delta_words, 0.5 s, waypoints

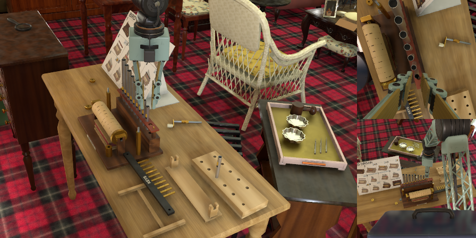R -55 678 1074, 1 100 -1, 99 -1 10, 24. Camera 1648, 4 57 82, 100 -7 0

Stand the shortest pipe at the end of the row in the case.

R right 72 up 31 near 53 tipaway 0
